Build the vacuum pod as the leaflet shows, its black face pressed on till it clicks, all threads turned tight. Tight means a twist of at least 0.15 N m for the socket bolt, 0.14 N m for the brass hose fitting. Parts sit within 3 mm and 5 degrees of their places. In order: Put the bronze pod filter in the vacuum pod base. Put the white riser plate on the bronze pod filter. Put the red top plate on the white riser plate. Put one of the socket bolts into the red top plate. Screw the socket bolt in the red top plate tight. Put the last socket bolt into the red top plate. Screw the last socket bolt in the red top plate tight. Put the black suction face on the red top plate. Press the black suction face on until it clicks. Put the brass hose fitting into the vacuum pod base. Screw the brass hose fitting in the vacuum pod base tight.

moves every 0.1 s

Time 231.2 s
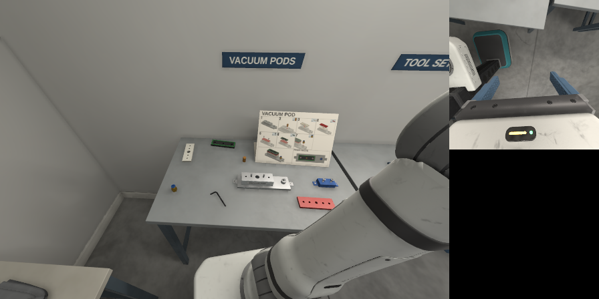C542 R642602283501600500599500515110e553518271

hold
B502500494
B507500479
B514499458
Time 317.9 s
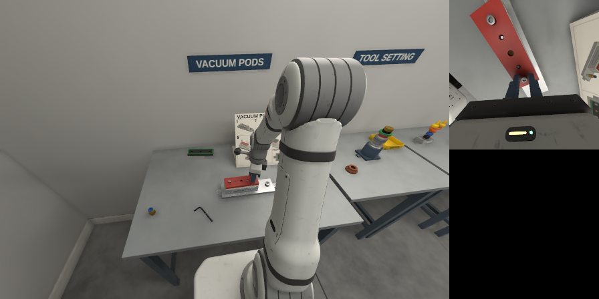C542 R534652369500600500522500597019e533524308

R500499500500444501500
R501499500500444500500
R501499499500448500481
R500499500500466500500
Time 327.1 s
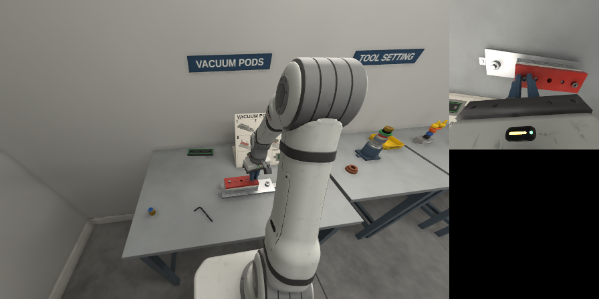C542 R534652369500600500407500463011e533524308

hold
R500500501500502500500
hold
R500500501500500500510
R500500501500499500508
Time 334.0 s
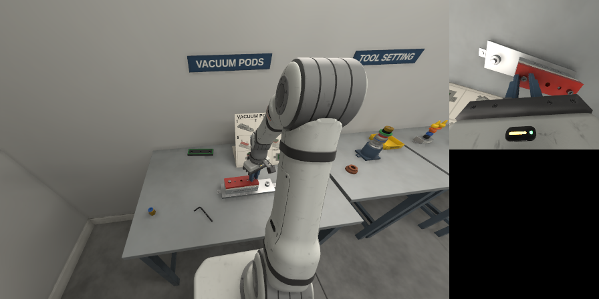C542 R534652369500600500422500438019e533524308

R500499500500444500500
R500499500500444500500
R500500500500444500500
R500500500500444500500
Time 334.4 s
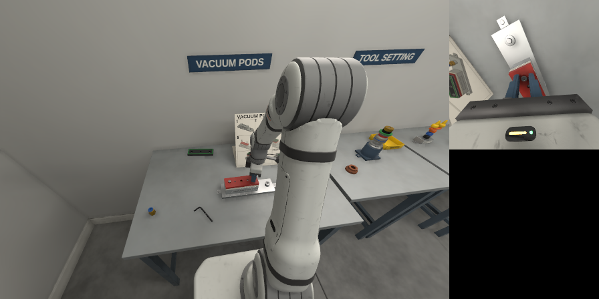C542 R534652370500600500490500400019e533524308

R500500500500444500500
R500500500500444501500
R500500500500444501500
R500500500500444500500
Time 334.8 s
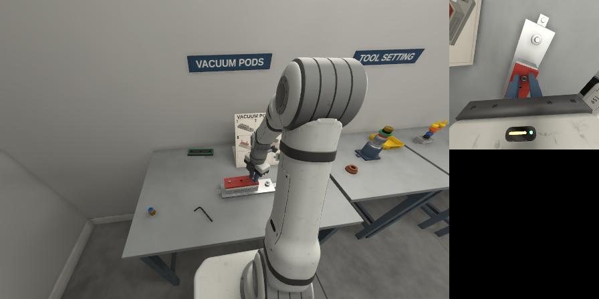C542 R534652370500600500565500424019e533524308

R500499500500444500500
R500499499500444500500
R500500500500444500500
R500500500500443500500
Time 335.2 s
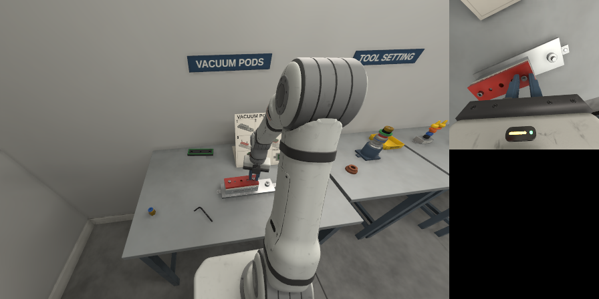C542 R534652370500600500600500494019e533524308

R500500500500444500500
R500499500500444500500
R500500500500444500500
R500500500500444500500
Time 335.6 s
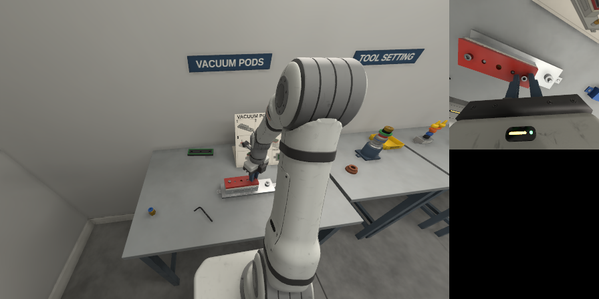C542 R534652370500600500574500567019e533524308

R500500500500444500500
R500499500500444501500
R500499500500444501500
R500500500500444500500
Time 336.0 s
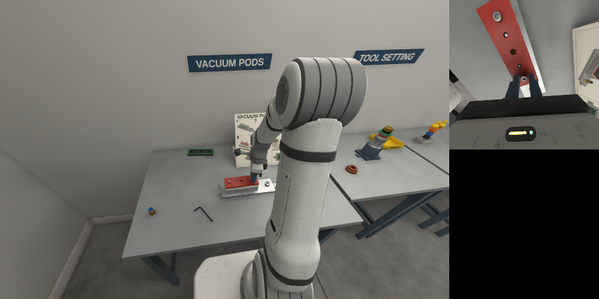C542 R534652370500600500503500600019e533524308

R500500499501444500500
R500500499500444500500
R500499500500447500481
R500500501500465500500
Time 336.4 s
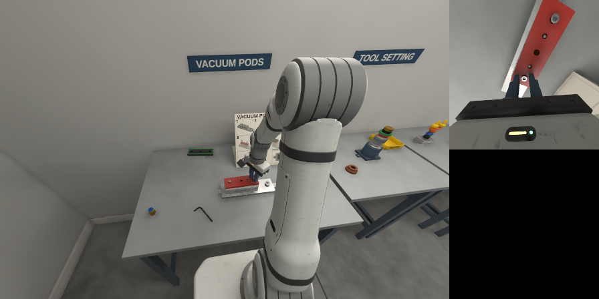C542 R534652369500600500433500574016e533524308

R500500500500489500500
R500500500500520500500
R500500500500544500500
R500500500500555500500
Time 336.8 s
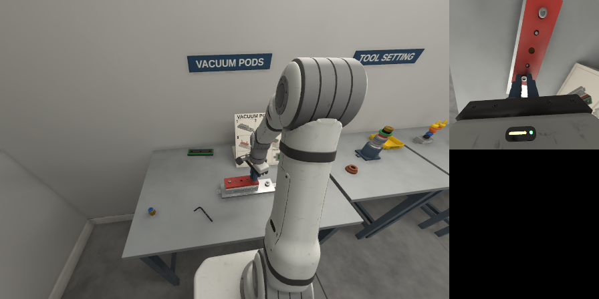C542 R534652369500600500463500593010e533524308

R500500500500557500500
R500500500500557500500
R500500500500557500500
R500500500500557500500
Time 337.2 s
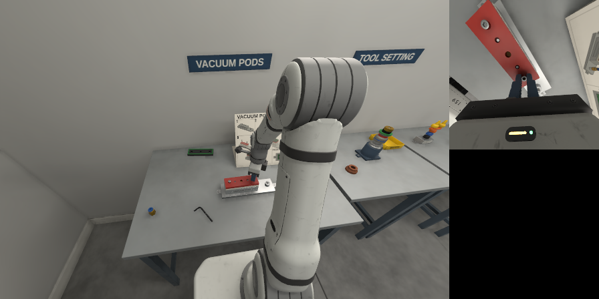C542 R534652369500600500542500591010e533524308

R500500500500557499500
R500500500500557499500
R500500500500557500500
R500500499500557500500
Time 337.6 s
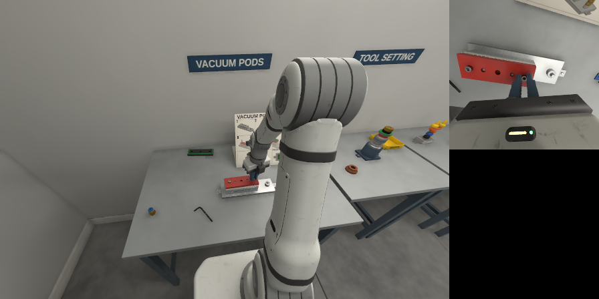C542 R534652370500600500595500531010e533524308

R500500499500557500500
R500500499500557500500
R500500499500557500500
R500500499500557500500
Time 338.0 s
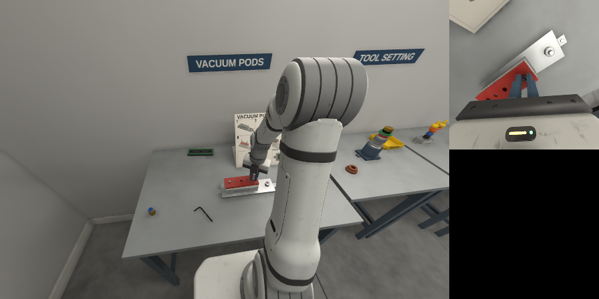C542 R534652369500600500588500452010e533524307

R500500499500557500500
R499500499500552500500
R499500500500546500500
R499500500500539500500
